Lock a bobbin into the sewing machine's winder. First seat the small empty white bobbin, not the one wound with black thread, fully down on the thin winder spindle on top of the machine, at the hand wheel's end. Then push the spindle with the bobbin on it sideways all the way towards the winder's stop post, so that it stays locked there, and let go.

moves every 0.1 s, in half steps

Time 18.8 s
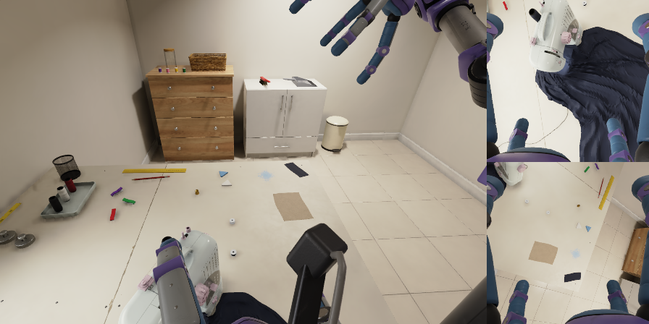C532 R550515396438578509519504598195t500390679i609500679m500609679r391500679 L494569270480576562588485546196t500610679i610500679m500390679r390500679

Rt500501500m500498500r502500500
Rt500506501m500491502r509500502
Rt500531508m500480505r520500505
Rt500531508m500480505r520500505
Rt500531505m500480504r520500504
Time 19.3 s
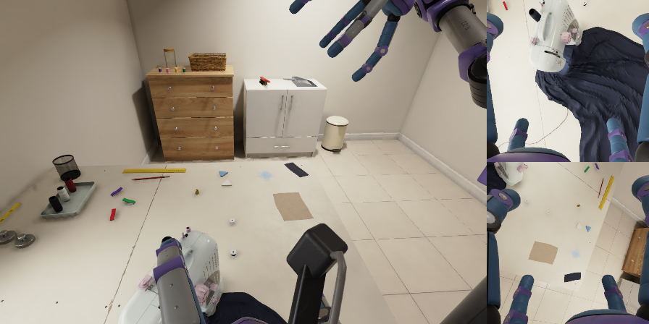C532 R550515396438578509519504598157t500416686i609500679m500593683r407500683 L494569270480576562588485546196t500610679i610500679m500390679r390500679

Rt500531501m500480502r520500502
Rt500531499m500480501r520500501
Rt500531496m500480500r520500500
Rt500524495m500480499r520500499
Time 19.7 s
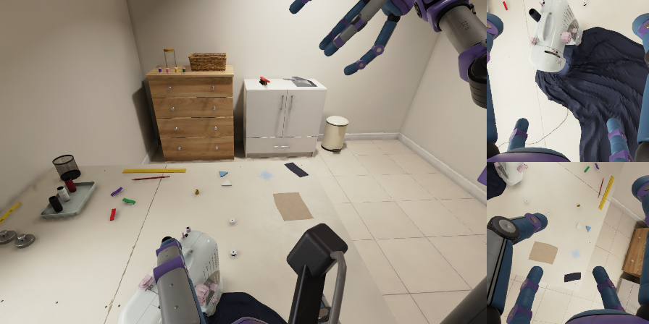C532 R550515396438578509519504598095t500454686i609500679m500569685r431500685 L494569270480576562588485546196t500610679i610500679m500390679r390500679

Rt500518494m500480498r520500498
Rt500510495m500481497r519500497
Rt500505497m500483497r519500496
Rm500485498r519500495
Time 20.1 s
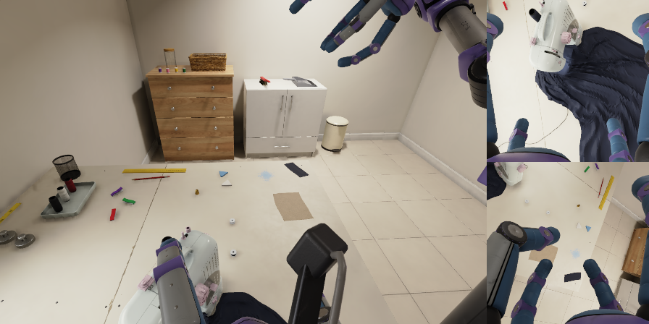C532 R550515396438578509519504598054t500472679i609500679m500545682r455500682 L494569270480576562588485546196t500610679i610500679m500390679r390500679

Rm500486498r518500494
Rm500487497r518500493
R498500499m500490498r517500492
R492502498500498500500r517500491
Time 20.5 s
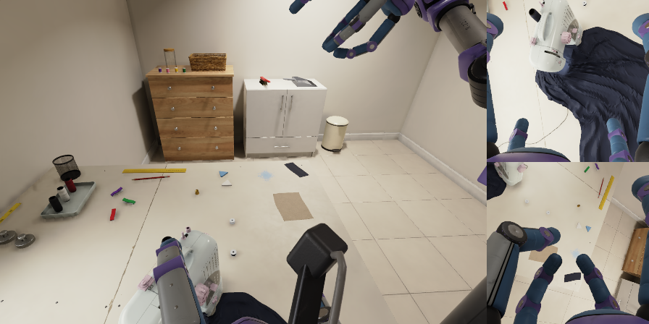C532 R549515396438578509519504598038t500473679i609500679m500530680r477500674 L494569270480576562588485546196t500610679i610500679m500390679r390500679

R486504498500496500500r516500491
R478506496500494500500r515500490
R470506492499492502500r515500489
R465508490499492502500r514500488
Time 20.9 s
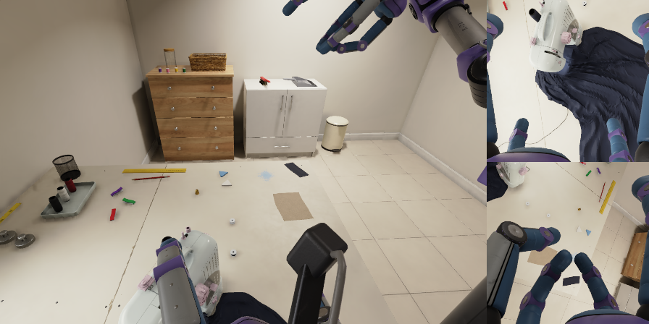C532 R545516395437578506514504599035t500473679i609500679m500527679r497500662 L494569270480576562588485546196t500610679i610500679m500390679r390500679

R457514488499490502500r513500488
R452516488501488503500r512500487
R446522488498486504500r511500487
R440528487498486504500r511500486
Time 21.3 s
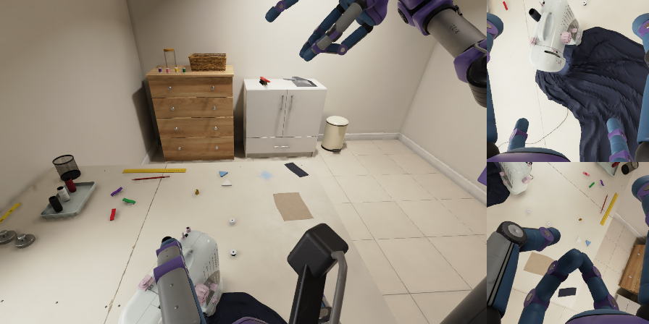C532 R535520392436577501506504600035t500473679i609500679m500527679r512500647 L494569270480576562588485546196t500610679i610500679m500390679r390500679

R436532485498486504500r510500486
R436536485498488504500r509500486
R431546487498488504500r508500485
R427554490498486504500r506500487
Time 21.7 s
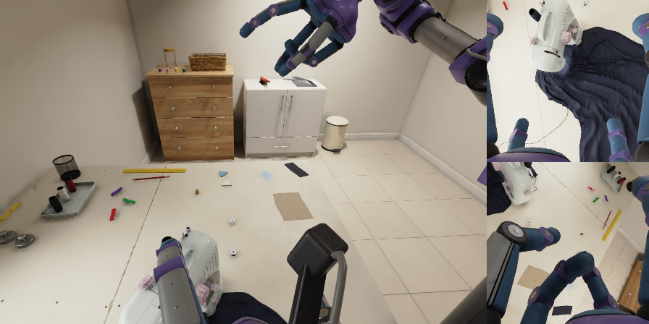C532 R523526389435576494498506600035t500473679i609500679m500527679r522500632 L494569270480576562588485546196t500610679i610500679m500390679r390500679

R428560488496486503500r503500489
R428570492496488503500r501500492
R431578496498488504500r500500493
R436588496498488504500r499500494
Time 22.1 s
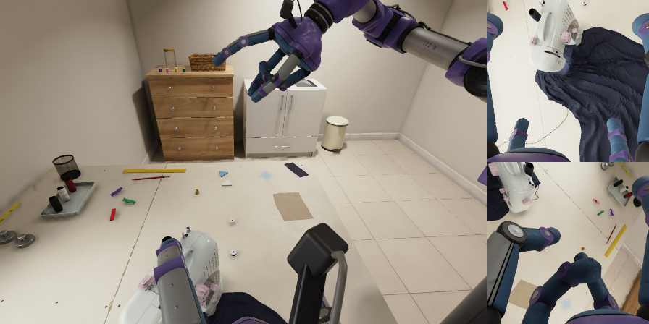C532 R506542387435575485486508599035t500473679i609500679m500527679r526500617 L494569270480576562588485546196t500610679i610500679m500390679r390500679

R437598501498490504500
R445604505498492504500
R452610508499494502500
R459618511499494502500
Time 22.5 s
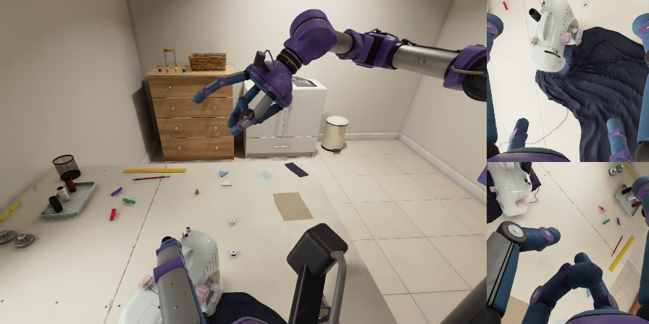C532 R494564388435573480480509598035t500473679i609500679m500527679r526500613 L494569270480576562588485546196t500610679i610500679m500390679r390500679

R466624515
R476626517502496501500
R485628522503496499500
R495628524503498499500
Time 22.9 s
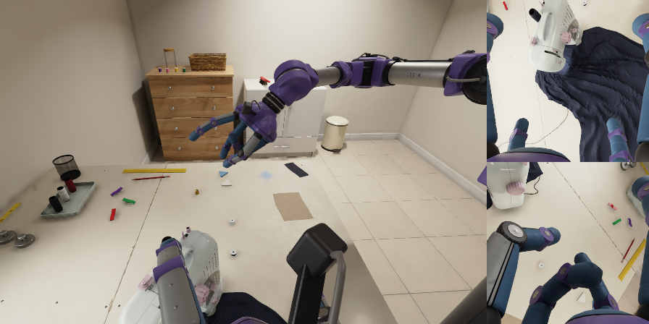C532 R489591391436573478476508597035t500473679i609500679m500527679r526500613 L494569270480576562588485546196t500610679i610500679m500390679r390500679

R505628527504498500500
R512624526505498498500
R519620525504498497500
R525612527504498497500
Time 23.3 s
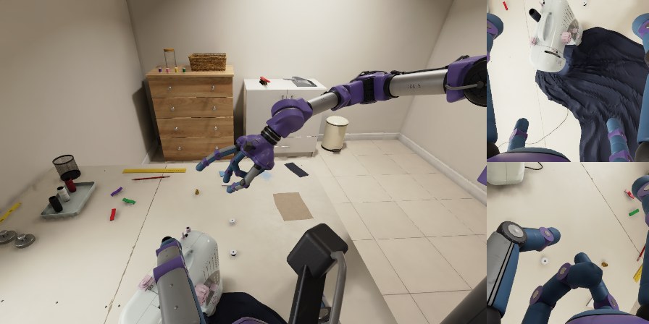C532 R491617397437575479475506597035t500473679i609500679m500527679r526500613 L494569270480576562588485546196t500610679i610500679m500390679r390500679

R529604527505498498500
R533596524506500496500
R533588523506500496500
R533578520
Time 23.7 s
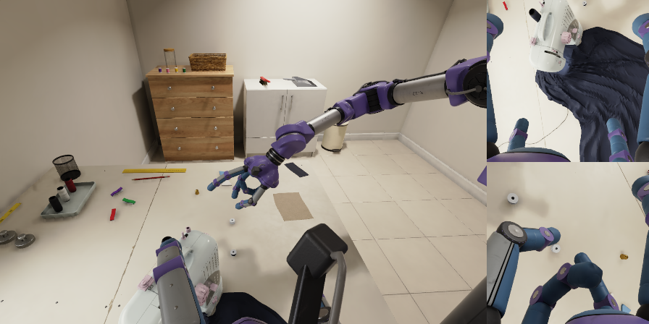C532 R497638402438576481474502597035t500473679i609500679m500527679r526500613 L494569270480576562588485546196t500610679i610500679m500390679r390500679

R529566518504498497500
R528554516504498497500
R523544513504500497500
R518532509
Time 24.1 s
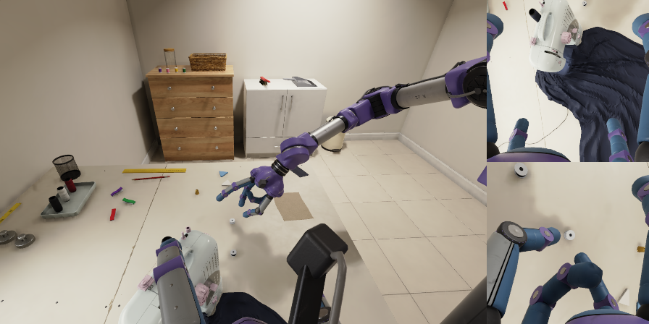C532 R503651406439578483473500596035t500473679i609500679m500527679r526500613 L494569270480576562588485546196t500610679i610500679m500390679r390500679

R511520505501500498500
R505510503
hold
hold
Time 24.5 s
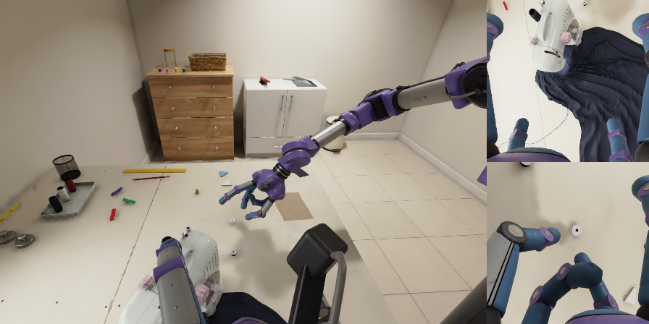C532 R505654406440578483473500596035t500473679i609500679m500527679r526500613 L494569270480576562588485546196t500610679i610500679m500390679r390500679

hold
R493502501501500503500
R484506501500500504500
R471514501497500510500
R459526503495500515500
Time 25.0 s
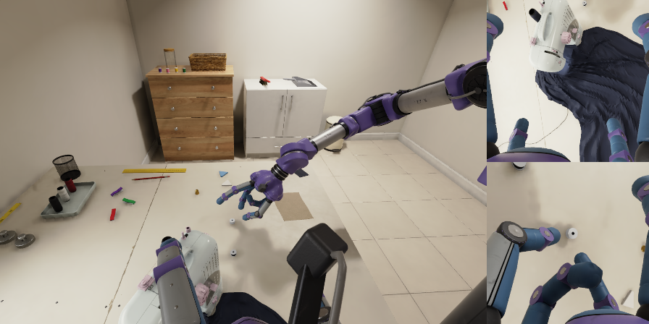C532 R502654407438577483473500596035t500473679i609500679m500527679r526500613 L494569270480576562588485546196t500610679i610500679m500390679r390500679

R457538502494500522500
R462546502493500523500
R475542501495500520500
R486532502497500516500
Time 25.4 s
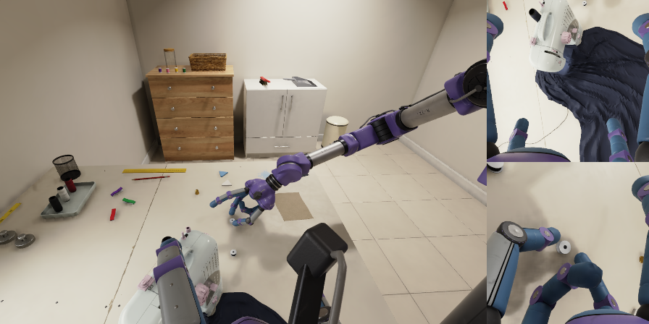C532 R493663407427566479473500596035t500473679i609500679m500527679r526500613 L494569270480576562588485546196t500610679i610500679m500390679r390500679

R496522500499500511500
R500516500499502506500
R502510501498502504500
Rm500500499
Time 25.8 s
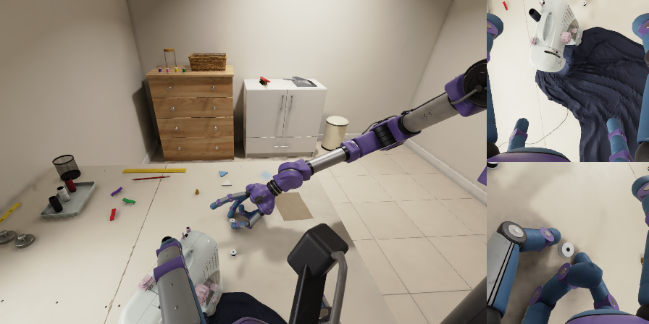C532 R492666407423561479473500596034t500473679i609500679m501527679r526500613 L494569270480576562588485546196t500610679i610500679m500390679r390500679

Rm499501499
Rt500499500
Rt500498501
R501502503m500500501
R500498504t500498501m500499501
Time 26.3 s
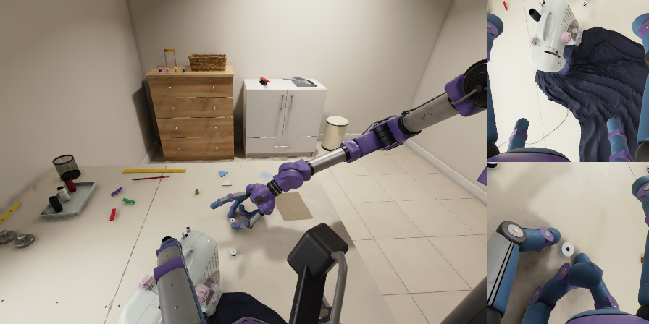C532 R492666407423560479473500596035t500473679i609500679m500528678r526500613 L494569270480576562588485546196t500610679i610500679m500390679r390500679

R501496503t500498501m500500501
R499496502t500499500
Rt500501500
hold
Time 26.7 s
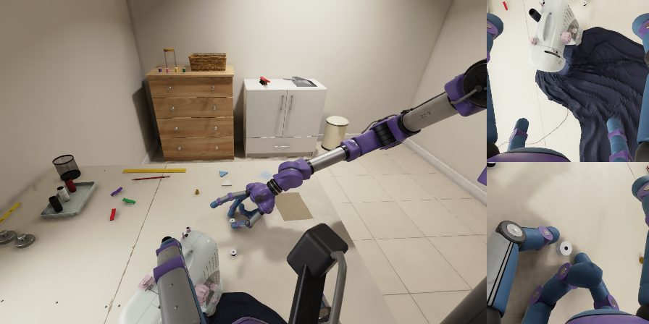C532 R492665407423561479473500596037t500471680i609500679m500527679r526500613 L494569270480576562588485546196t500610679i610500679m500390679r390500679

hold
R501500498t500501499
hold
R501502498
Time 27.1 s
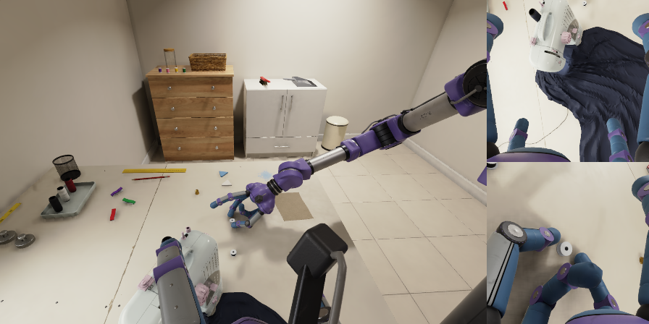C532 R492665407424561479473500596035t500473679i609500679m500527679r526500613 L494569270480576562588485546196t500610679i610500679m500390679r390500679

hold
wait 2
Rt500504500m500497500
hold
Rt500504500
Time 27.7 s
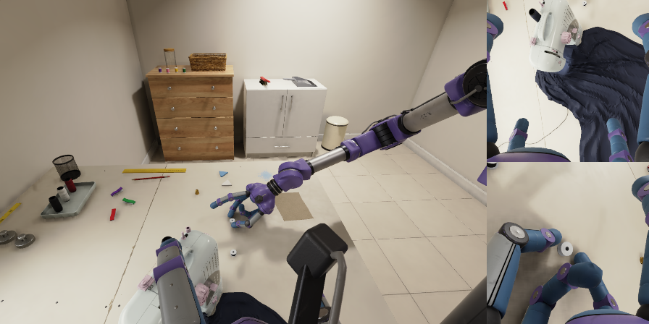C532 R492665407424561479473500596030t500476679i609500679m500526679r526500613 L494569270480576562588485546196t500610679i610500679m500390679r390500679

Rt500504500m500497500
Rt500504500m500497500
Rt500504500m500497500
Rt500503500m500497500
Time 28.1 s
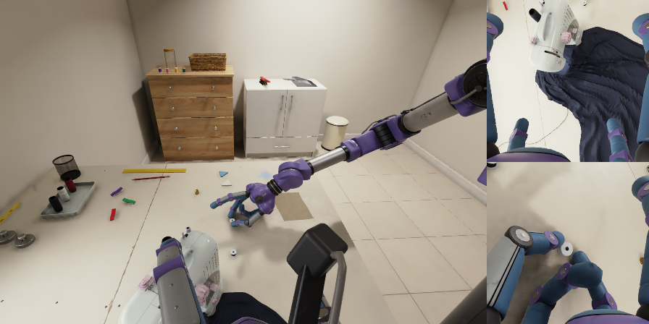C532 R492665407424561479473500596022t500480679i609500679m500522679r526500613 L494569270480576562588485546196t500610679i610500679m500390679r390500679

Rt500502500m500497500
Rm500497500
Rm500497500
Rt500501500m500497499
